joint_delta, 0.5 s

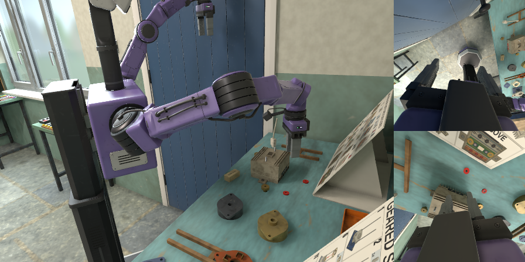R joints 119 38 51 81 -37 -89 78, 585 -255 110, 1 0 -100, -34 -94 0, 36. L joints 153 6 1 35 67 -163 69, 509 300 503, 0 0 -100, 0 -100 0, 94. Torso joints 671. Base. Camera 25 -925 543, 29 88 -37, 94 -34 -8

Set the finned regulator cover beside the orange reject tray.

R456514609613441460129500 L500500500499500500500500 B500500500
